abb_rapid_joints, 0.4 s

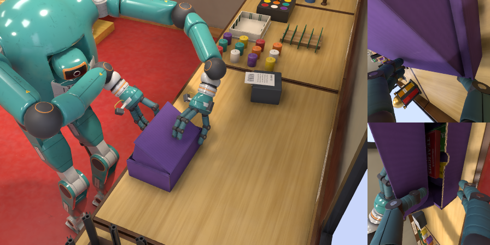R joints 93 33 -85 123 26 -90 -75, 464 42 105, 76 19 -63, -62 -9 -78, 63, tips 0 -12 144, 12 69 148, -12 68 148. L joints 84 49 -70 73 121 -54 -80, 589 51 89, 5 -69 -72, 31 70 -65, 100, tips 0 59 146, 12 -58 147, -12 -58 147. Torso joints 458. Base. Camera 1057 -641 933, -42 60 -68, 82 57 -1
T_ROB_R: MoveAbsJ [92.8,32.6,-85.4,123.4,25.5,-90.4,-75.3], vmax, fine, tool0;
T_ROB_R: g_MoveTo 62.9;
T_ROB_R: Set_thumb [0.0,-11.8,143.7];
T_ROB_R: Set_index [11.5,68.5,148.3];
T_ROB_R: Set_middle [-11.5,68.0,147.5];
T_ROB_L: MoveAbsJ [84.2,49.3,-70.2,72.7,121.2,-54.2,-80.2], vmax, fine, tool0;
T_ROB_L: g_MoveTo 99.8;
T_ROB_L: Set_thumb [0.0,58.9,145.7];
T_ROB_L: Set_index [11.5,-58.2,146.8];
T_ROB_L: Set_middle [-11.5,-57.9,146.8];
Set_torso [458.5];
Set_base [0.0,0.0,0.0];

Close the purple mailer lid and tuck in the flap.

T_ROB_R: MoveAbsJ [90.7,31.4,-88.7,123.9,18.9,-91.6,-72.9], vmax, fine, tool0;
T_ROB_R: g_MoveTo 65.6;
T_ROB_R: Set_thumb [0.0,-14.3,145.7];
T_ROB_R: Set_index [11.5,68.9,148.1];
T_ROB_R: Set_middle [-11.5,68.3,147.4];
T_ROB_L: MoveAbsJ [85.4,49.1,-71.5,74.2,118.0,-54.6,-81.6], vmax, fine, tool0;
T_ROB_L: g_MoveTo 99.9;
T_ROB_L: Set_thumb [0.0,58.1,145.7];
T_ROB_L: Set_index [11.5,-58.2,147.2];
T_ROB_L: Set_middle [-11.5,-58.2,146.7];
Set_base [0.0,0.1,0.0];
